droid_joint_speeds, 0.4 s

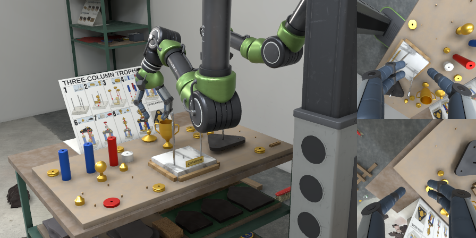R joints 0 27 76 -24 -70 -142, 683 -258 196, -1 0 -100, -81 58 1, 45, tips 0 -31 145, 12 30 146, -12 30 146. L joints -13 -4 121 -23 -92 -139, 450 165 217, -9 -7 -99, 83 55 -11, 45, tips 0 31 145, 12 -31 146, -12 -30 147. Torso joints 781. Base. Camera -659 840 638, 78 -54 -32, -58 -82 -4

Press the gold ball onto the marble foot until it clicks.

[-0.14, 0.01, -0.44, 0.27, 0.58, -0.42, 0.64, 0.000, 0.000, 0.000, 0.000, 0.000, 0.000, 0.000, 0.000, 0.000, 0.50, 0.16, -0.52, -0.04, 0.26, 0.21, 0.65, 0.000, 0.000, 0.000, 0.000, 0.000, 0.000, 0.000, 0.000, 0.000, 0.000, 0.000, 0.000, 0.000]
